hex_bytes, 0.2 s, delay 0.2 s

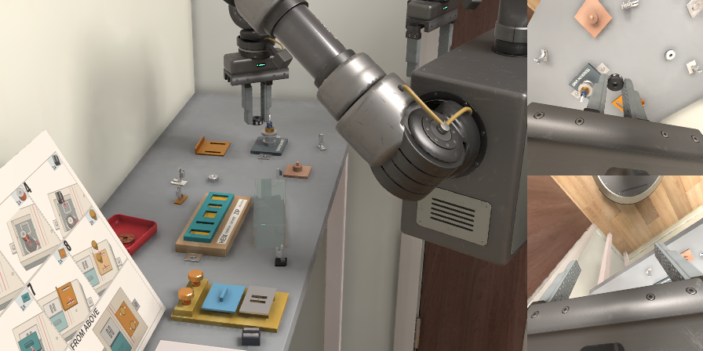R 302 511 1556, 0 100 0, -61 0 -79, 110. L -16 605 1530, 0 100 -1, -93 0 -36, 22. Base. Camera 1562, 0 43 90, 100 1 0

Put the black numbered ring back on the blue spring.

8008008008008008000007137348047EE7F37DBFF7800800800
